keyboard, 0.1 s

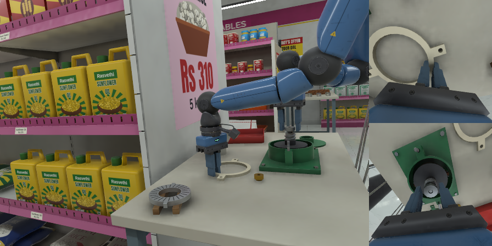R 353 177 891, 0 100 0, -82 0 57, 43. L 71 287 815, 0 100 0, -81 0 -59, 12. Base. Camera 1140, -1 14 99, 100 9 0

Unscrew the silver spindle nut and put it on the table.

R> x20 L> x12
